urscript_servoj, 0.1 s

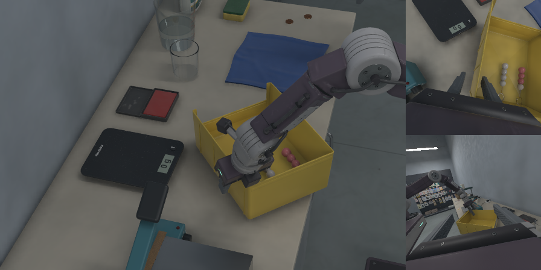R joints 47 46 103 65 100 27, 417 -224 313, 34 94 -7, 94 -34 1, 110. L joints 18 56 84 40 37 84, 553 238 78, 26 -32 -91, -73 -68 3, 45. Torso joints 789. Camera 289 1208 1209, 23 -68 -70, -96 -29 -4
servoj([0.8120, 0.8032, 1.7937, 1.1313, 1.7445, 0.4761]) # right
rq_move(0) # right
servoj([0.3071, 0.9773, 1.4690, 0.6918, 0.6451, 1.4671]) # left
rq_move(152) # left
set_torso([0.789])

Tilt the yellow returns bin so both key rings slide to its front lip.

servoj([0.8110, 0.8042, 1.7923, 1.1320, 1.7444, 0.4770]) # right
servoj([0.3097, 0.9848, 1.4655, 0.7079, 0.6448, 1.4510]) # left
rq_move(220) # left
